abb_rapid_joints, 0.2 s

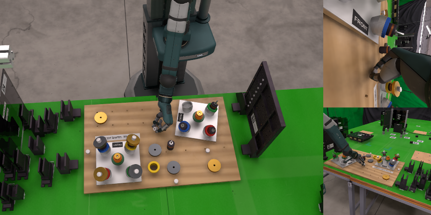R joints 22 16 133 -21 -53, 521 -206 27, 19 -60 -78, 95 30 0, 5, tips 15 31 124, 16 59 125, 6 43 69. Torso joints 486. Base. Camera 1157 -405 1448, -46 15 -88, 22 97 6
MoveAbsJ [22.0,16.1,133.5,-21.3,-53.0], vmax, fine, tool0;
g_MoveTo 5.2;
Set_thumb [15.3,31.0,124.2];
Set_index [15.7,58.9,125.5];
Set_middle [6.4,43.5,68.6];
Set_torso [486.3];
Set_base [0.0,0.0,0.0];

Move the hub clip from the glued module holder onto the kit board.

MoveAbsJ [22.0,16.2,133.5,-21.4,-53.0], vmax, fine, tool0;
g_MoveTo 0.0;
Set_thumb [15.9,35.8,123.1];
Set_index [16.9,54.5,123.6];
Set_middle [6.4,43.4,68.4];
